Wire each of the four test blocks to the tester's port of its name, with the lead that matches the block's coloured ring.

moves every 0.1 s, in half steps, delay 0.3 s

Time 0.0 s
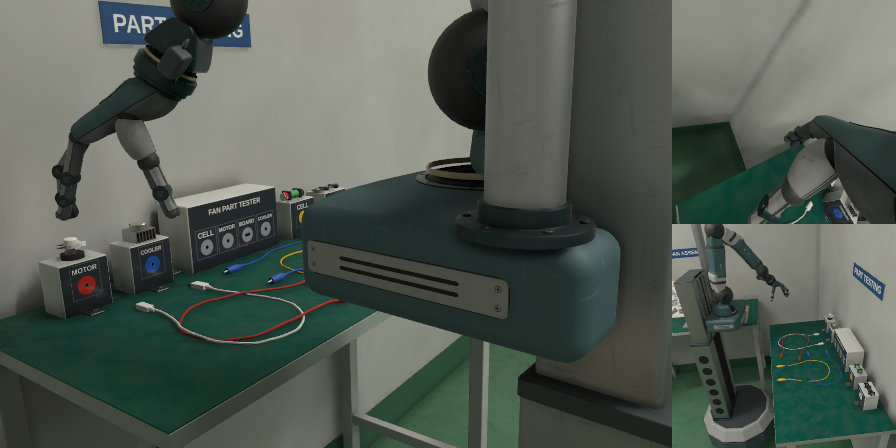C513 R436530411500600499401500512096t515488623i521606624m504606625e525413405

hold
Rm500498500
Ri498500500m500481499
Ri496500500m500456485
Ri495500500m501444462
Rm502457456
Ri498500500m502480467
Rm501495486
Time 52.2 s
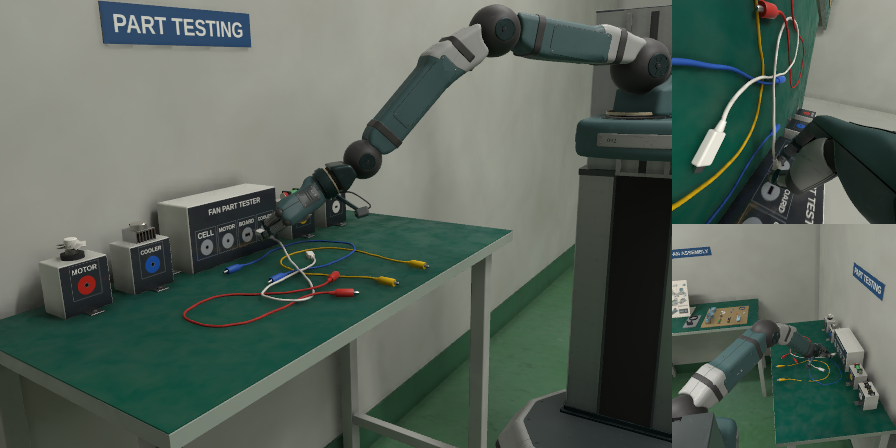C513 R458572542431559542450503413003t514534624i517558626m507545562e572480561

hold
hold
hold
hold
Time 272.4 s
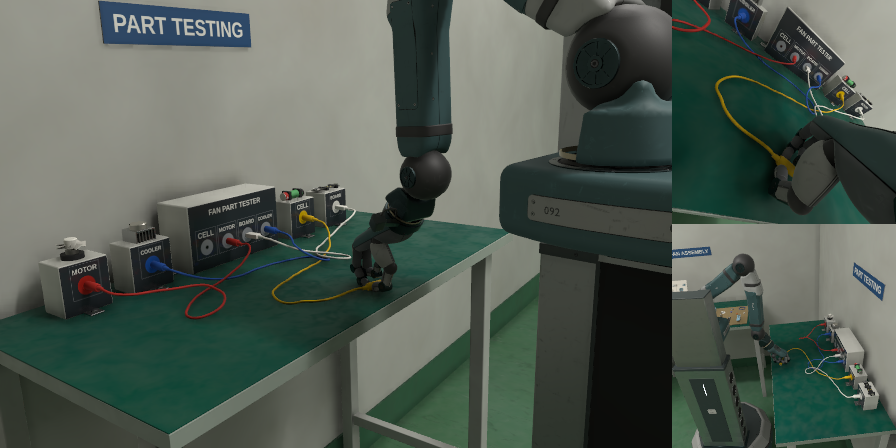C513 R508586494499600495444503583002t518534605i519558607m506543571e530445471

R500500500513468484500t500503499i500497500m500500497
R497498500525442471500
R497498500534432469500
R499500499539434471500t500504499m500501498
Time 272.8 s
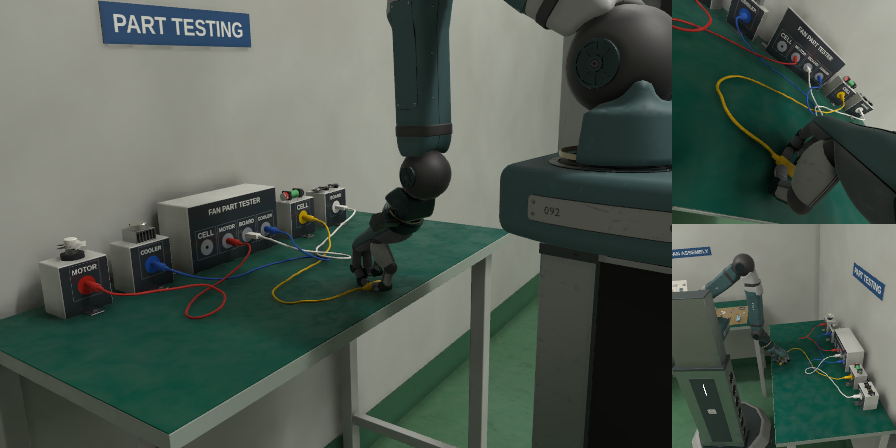C513 R508586494502600497440503580002t518534606i519558607m506543567e530445470

R500500497542440477500
R500502497544446481500
R499502499545452485500
R500502497544460490500
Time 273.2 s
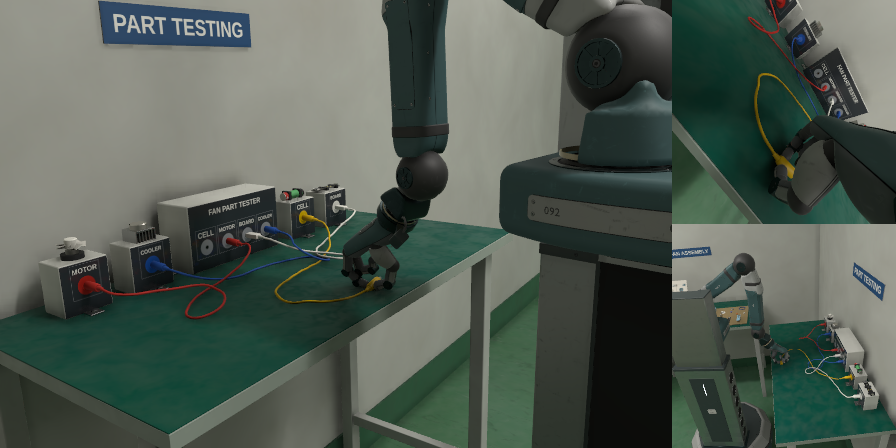C513 R508585496517593534408503539002t518535606i518558608m506544565e527446470

R499502499528478494500
R500502500510492498500
hold
hold
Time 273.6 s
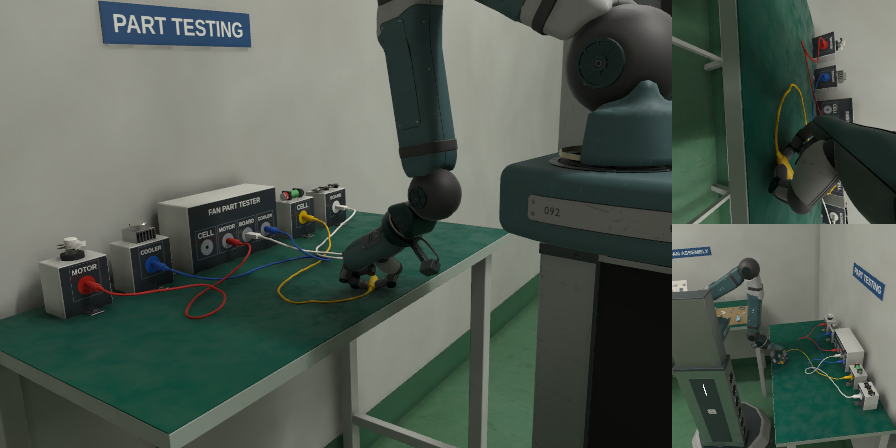C513 R507585496512578562401504514002t518535606i518558608m506544564e522453472

Rt500507497i501493497m500500501
Rt501511494i502489494
Rt502514492i503486492m500501500
Rm500501499
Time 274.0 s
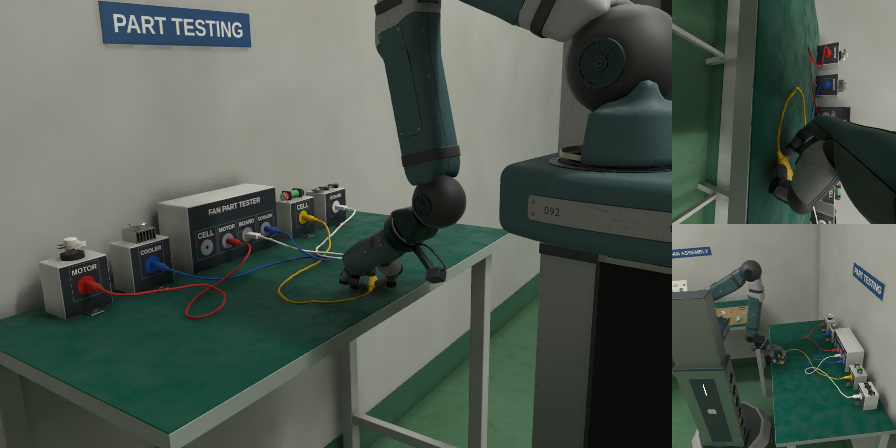C513 R507585496511576564401504512002t518535606i518558608m506544564e522453472

Rt501514493m500501498
hold
R500498500
R500482500
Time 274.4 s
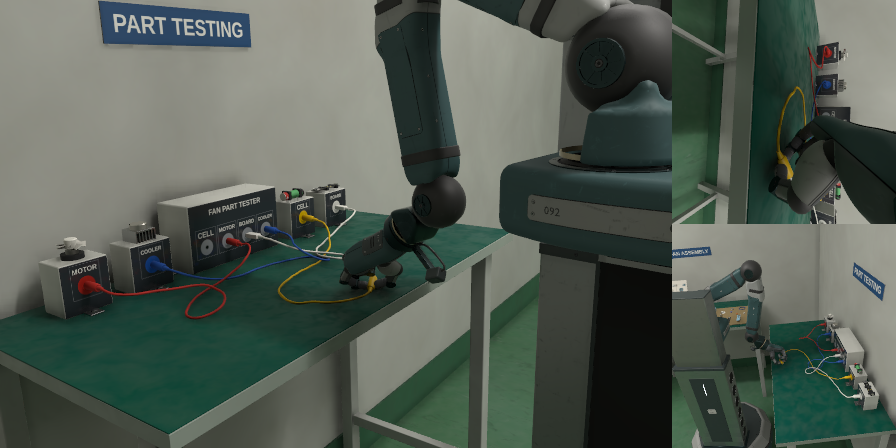C513 R507585496511577563401504512001t518535606i518557608m506545564e522453472

R497460503500498500500
R479442510500492492500
R458432517500482483500
R442432522500476477500
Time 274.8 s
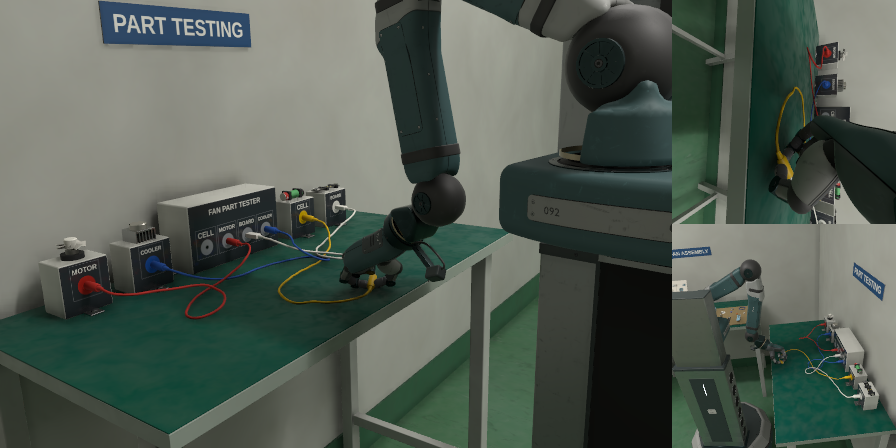C513 R507582496511577563401504512001t518536606i518557608m506545563e524449470

R432440526500472475500
R424456529500468472500
R418470532500466469500
R414484530500464469500
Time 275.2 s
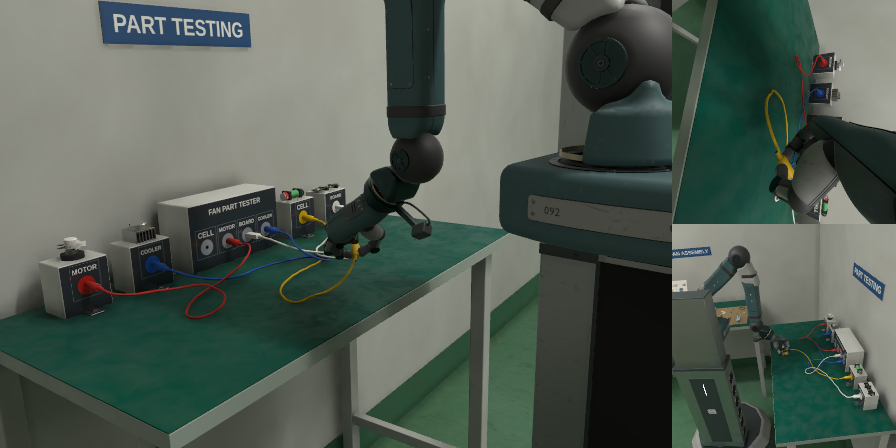C513 R497568500512575565402517498000t518536606i518557608m506545563e530433457

R411494531500462469500
R411500531500462469500
R413502529498462470500
R413504529498462470500
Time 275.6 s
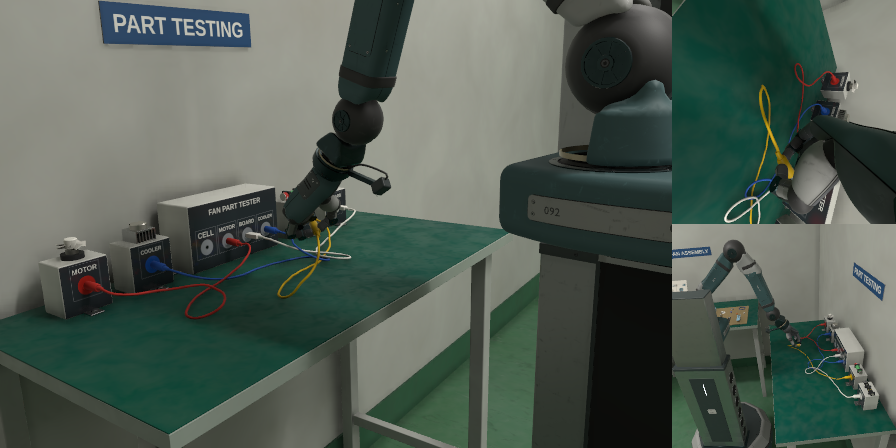C513 R477562509511571569415542470000t517536606i518557608m506545563e527434455

R414510530497462472500
R421516529498466476500
R431520525497470480500
R448518519498476484500
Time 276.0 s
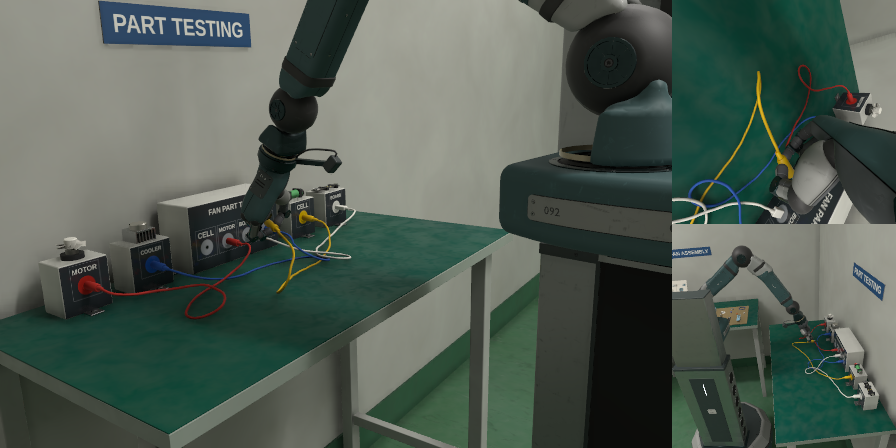C513 R460563515507570571435557450000t517536606i518557608m506545563e518444458

R462514513498482490500
R477508509500490494500
R489504506500496497500
R494500503500498500500
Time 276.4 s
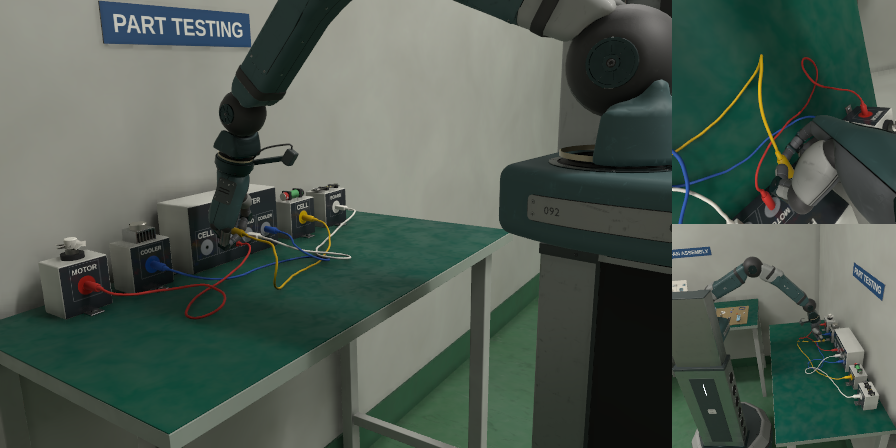C513 R447567520502571570456564437000t517536606i518557608m506545563e510457461

hold
hold
hold
hold
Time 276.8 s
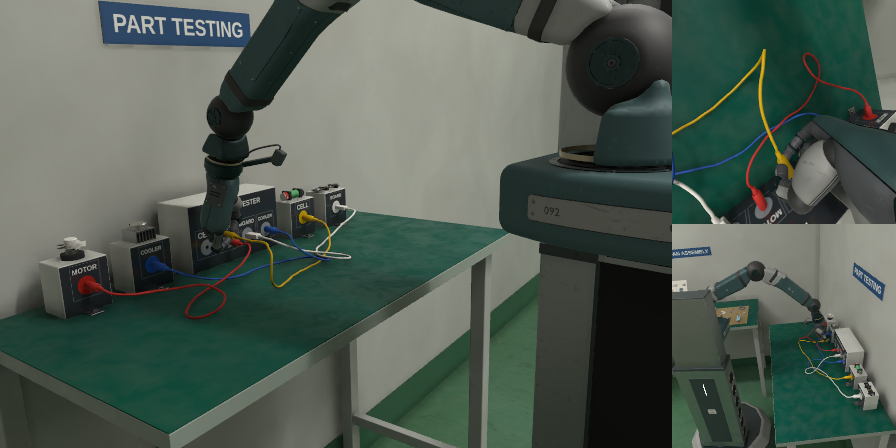C513 R444568521501571570460565435000t517536606i518557608m506545563e509459462

R490518507497504500500
R480536514496510499500
R473540519496510499500
R475530520496508499500
R485516513
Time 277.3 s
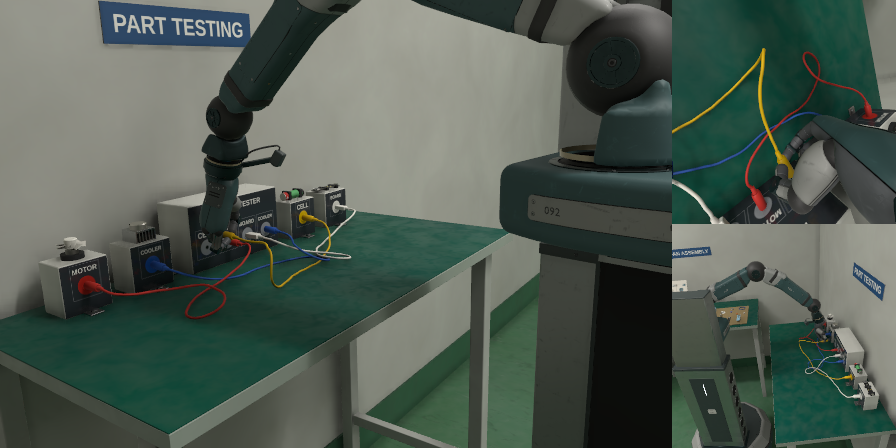C513 R443570522503572569458564435000t517536606i518557608m506545563e507464463

hold
hold
hold
R499498501499502499500
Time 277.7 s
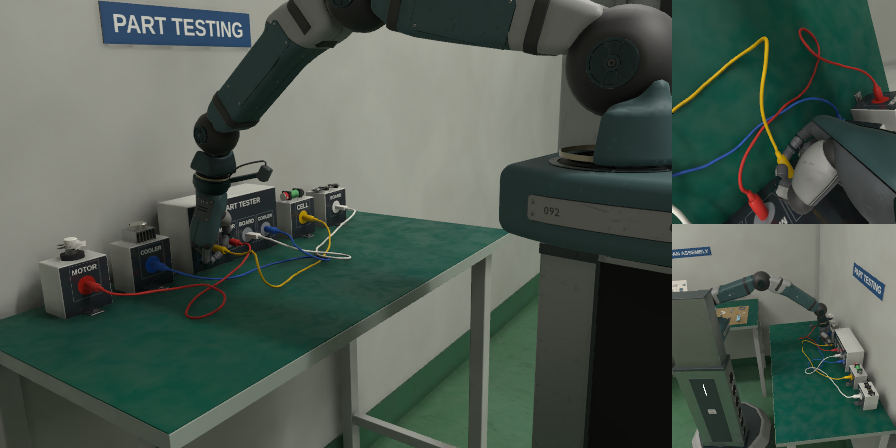C513 R438576525507574567456563436000t517536606i518557608m506545563e505472465

R497498506497502497500
R493500507
R490502507499500499500
R492500506
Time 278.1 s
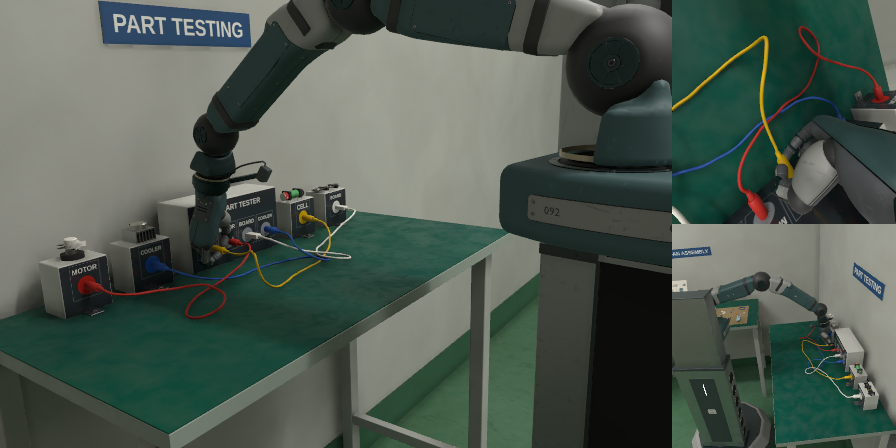C513 R438576525508574567456563436000t517536606i518557608m506545563e505473465

R496500501
R497500500
R496502501
R494502503
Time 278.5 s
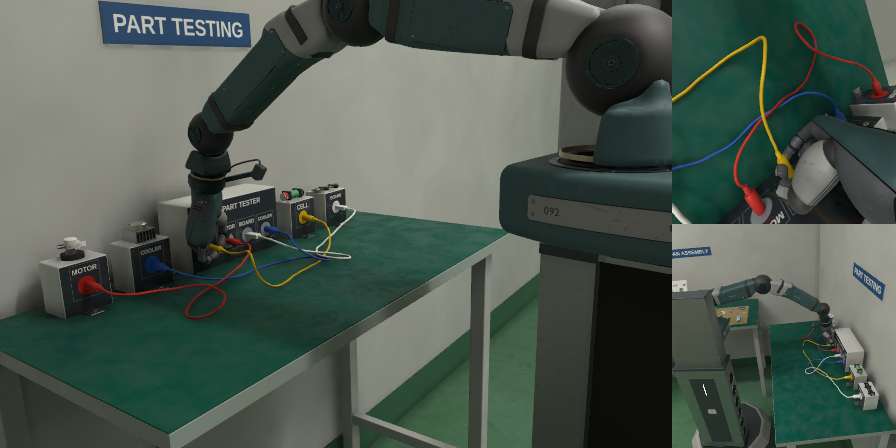C513 R437576527509575566456563435000t517536606i518557608m506545563e504476466

R496500504
R496498504
R496498504
hold
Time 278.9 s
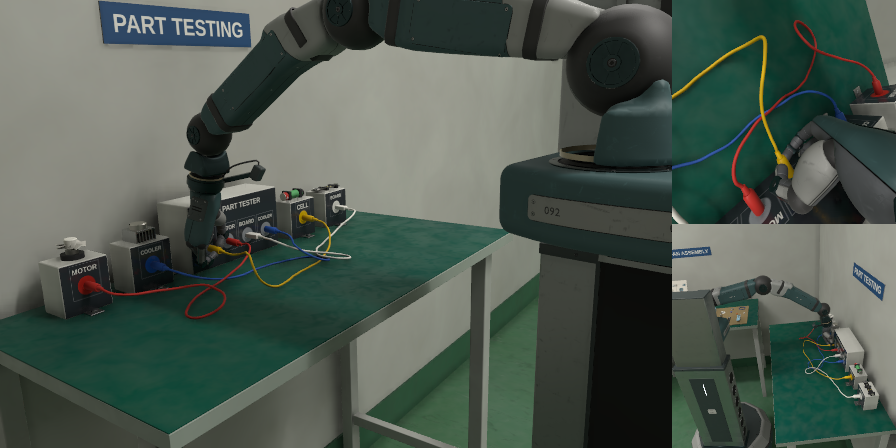C513 R436576527509574566456563435000t518536606i519557608m506545563e504477466

hold
R494500506t502515492i504484489
R492500506t503521487i505479484
R490502507
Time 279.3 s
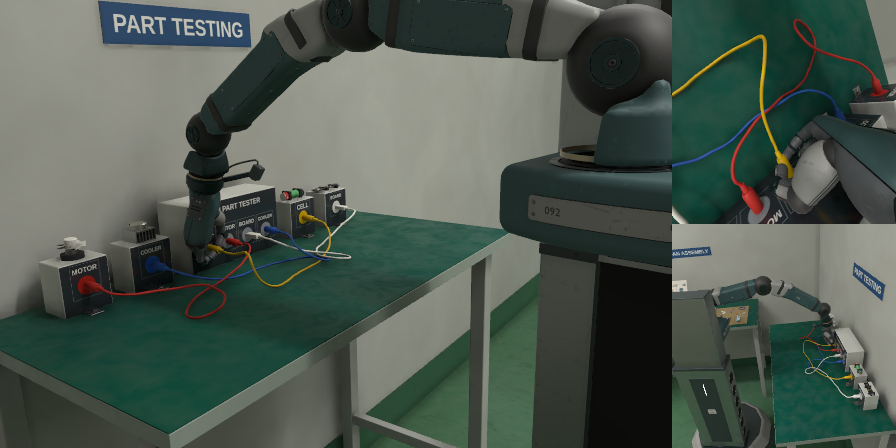C513 R436576527509574566456563435000t518536606i519557608m506545563e504478466

R489500509t502522487i505478484
R489498509
R487498510
R487496507
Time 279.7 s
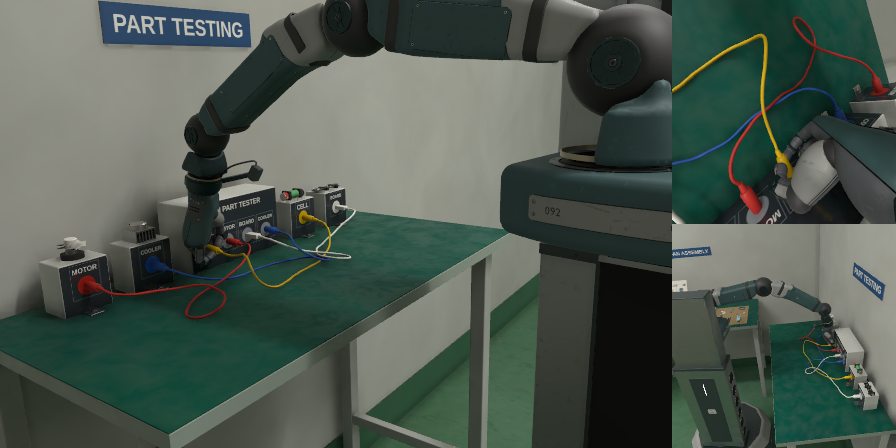C513 R435577528509575566457563435000t519536605i519557607m506545563e503480466

R486496506
R489494509t501522486i504479485
R493496513
R493498516501502501500
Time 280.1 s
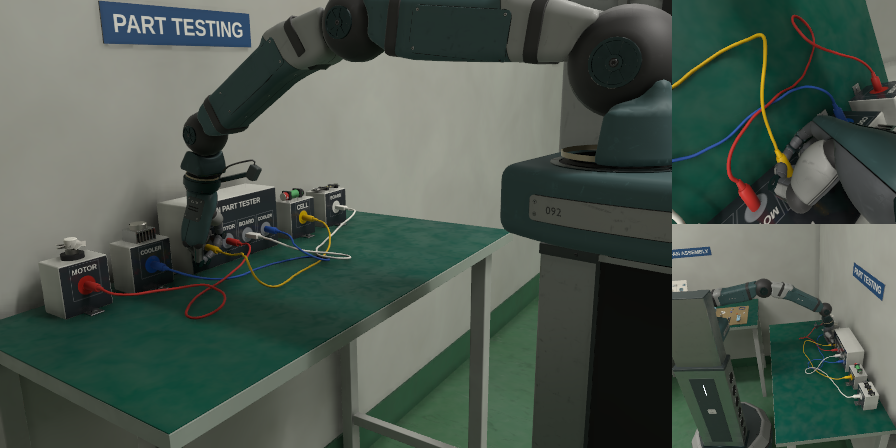C513 R434576528509575566457563435000t520536605i519557607m506545563e503481466

R493502513
R490506510
R486506506500500500500
R486504503
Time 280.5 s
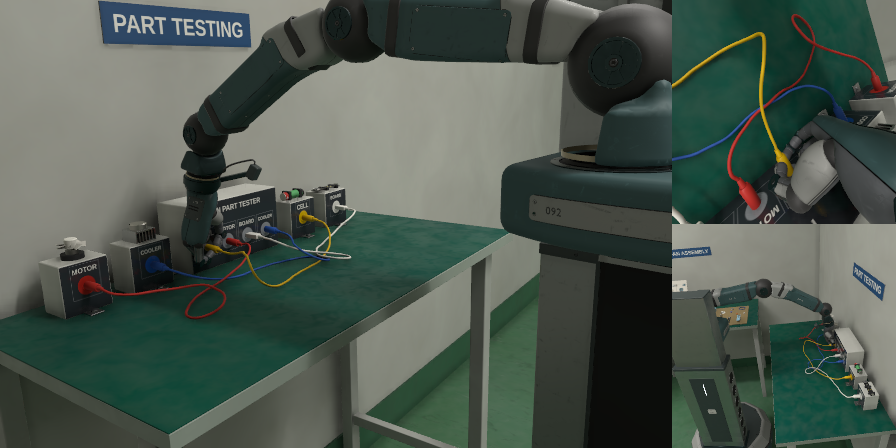C513 R434576529509574566456563436000t520537605i519557607m506545563e503481467

R486500503
hold
R490500510
hold
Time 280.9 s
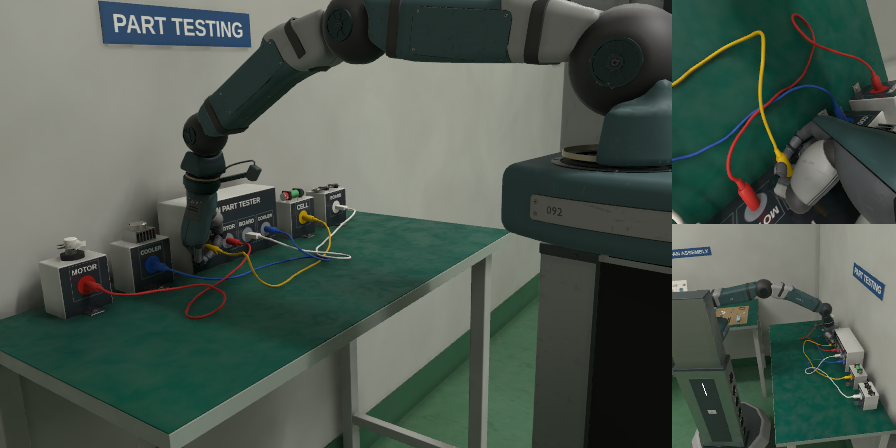C513 R434576528509575566457563435000t520536605i519556607m506545563e503482466

hold
R494500506t500512494i502488494
R497500503t500501500i500499500
R496500501t500498500i500502500
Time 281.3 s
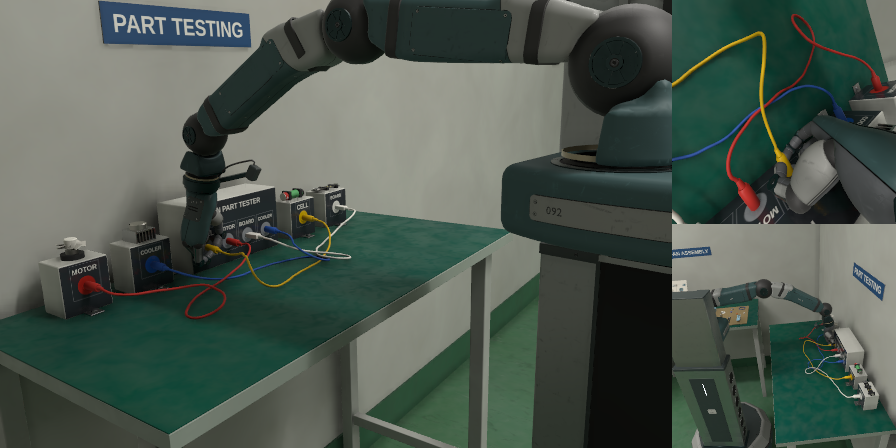C513 R434576528509575566457563435000t520536605i519556607m506545563e503482466

R497502503t500496501i500504499
Rt499493500i500508499m500499503
Rt497492501i499509500m500499506
R501500499i499506501
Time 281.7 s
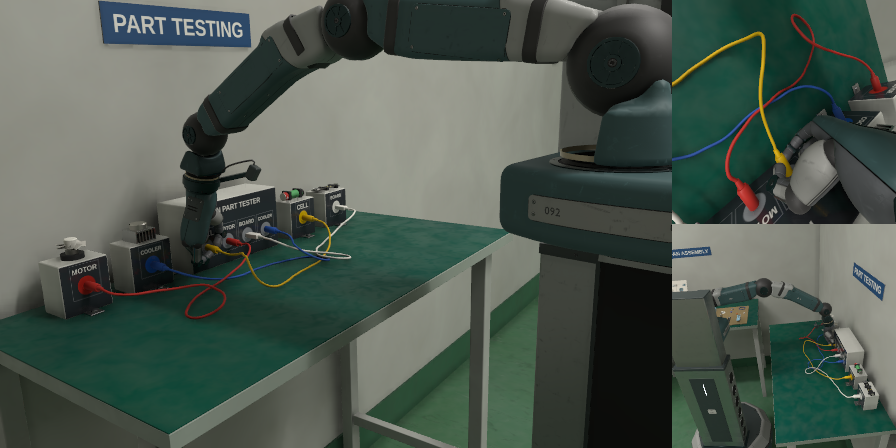C513 R434576528509574566456563435004t521533605i519559607m506545563e503481466

Rt498499501i499502501m500500506
Rm500500506
Rm500499505
R500496497
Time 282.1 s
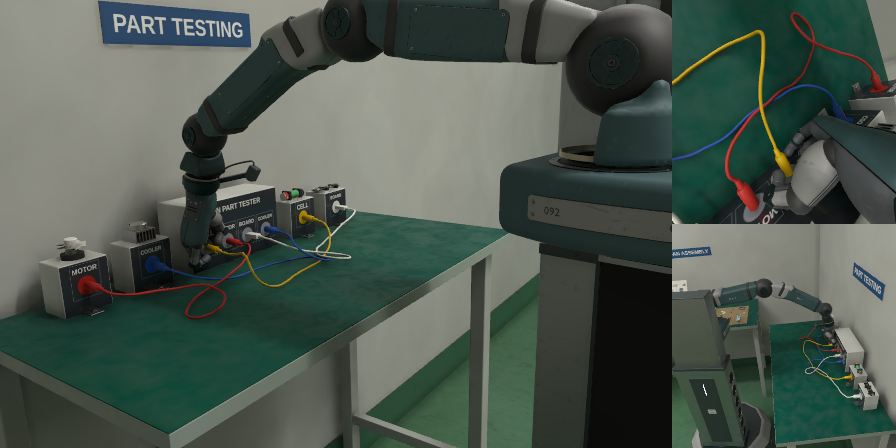C513 R434576528509574566456563435015t518526606i518567608m506544569e503481466

R500482486500498500500
R501464470500496500500
R514442455500498503500
R532430445501502507500
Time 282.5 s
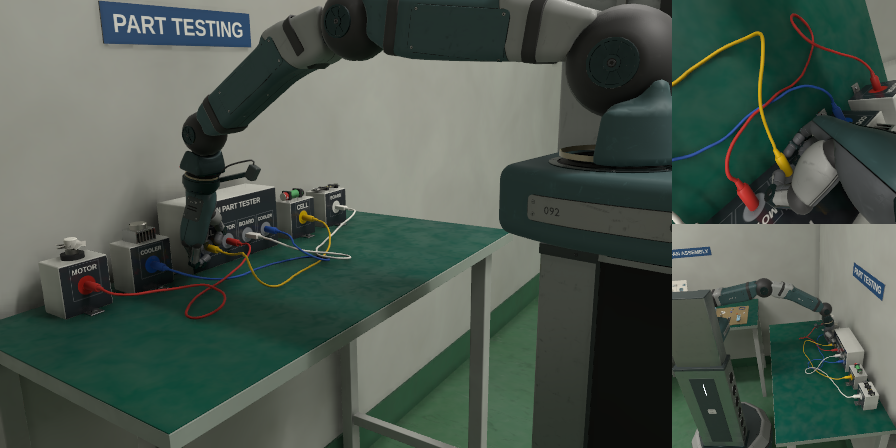C513 R434575527509575566457563435013t518527607i517567608m506543574e503479466

R549426444506516520500
R560430447509530531500
R566434447507536538500
R567438448506538542500
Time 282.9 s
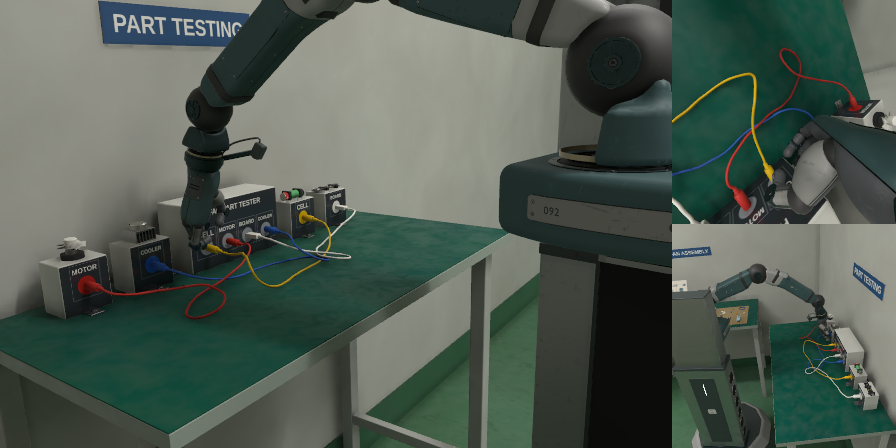C513 R440561517506573568449561439013t518527607i517567608m506543574e509455459

R563444453505534541500
R556450460502528535500
R544462470500522528500
R532472478499516521500
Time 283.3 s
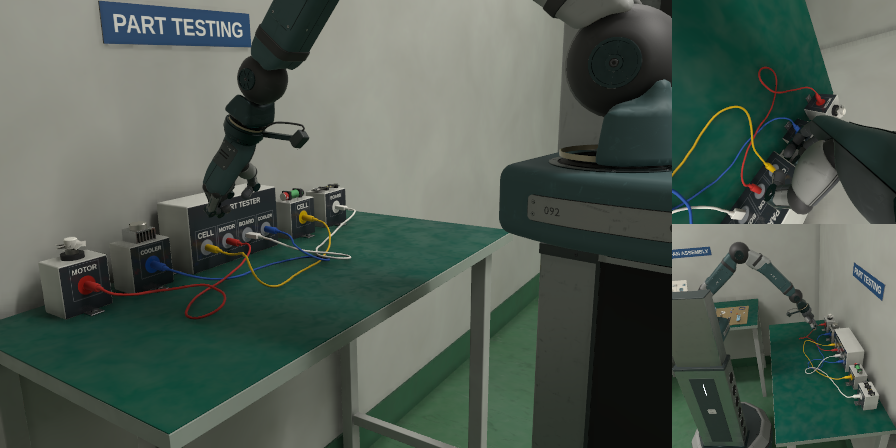C513 R454547506502571571419542460013t518527607i517567608m506543574e525432448

R520484489499510513500
R510492496500504506500
hold
R500500500500500500500
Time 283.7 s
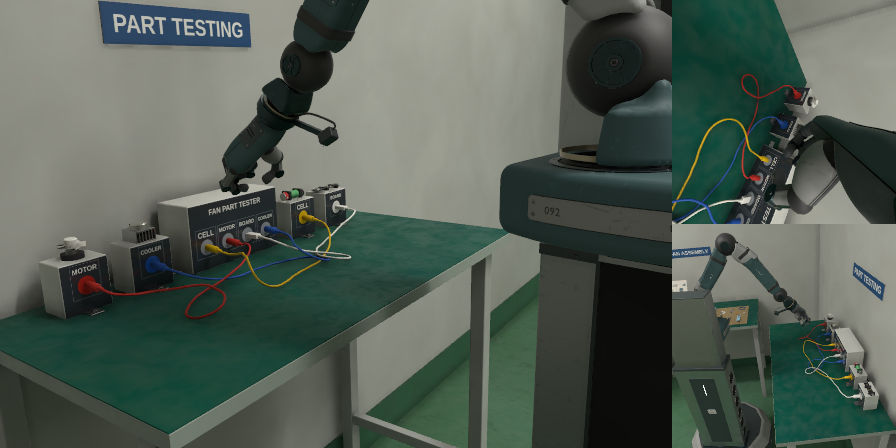C513 R461540500499571571408527471013t518527607i517566608m506543574e533425442

hold
hold
hold
hold
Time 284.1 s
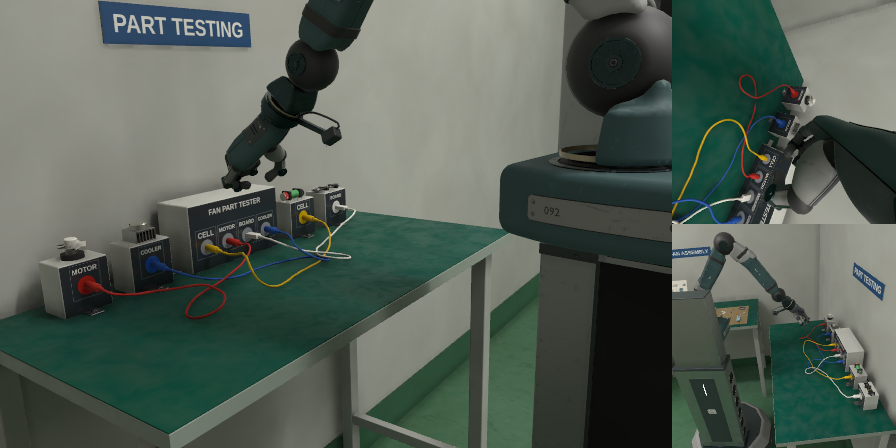C513 R461540500498571571408526471013t518527607i517566608m506543574e534424442

hold
hold
hold
hold
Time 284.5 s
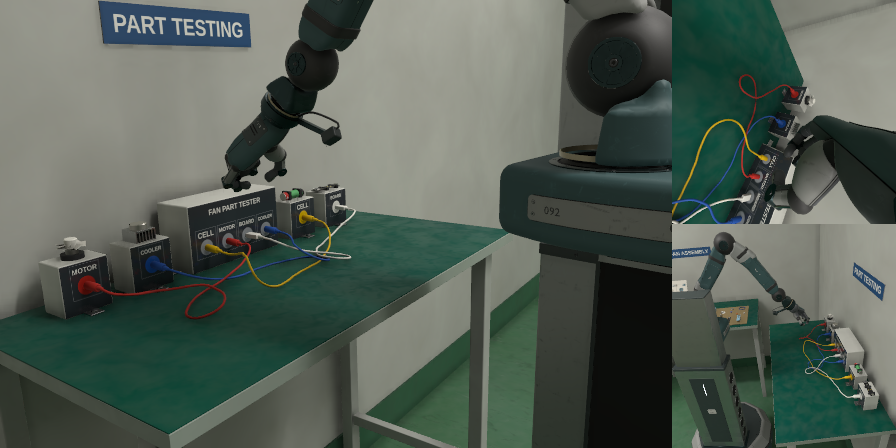C513 R461540500498571571408527471013t518527607i517566608m506543574e534424442

hold
hold
hold
hold
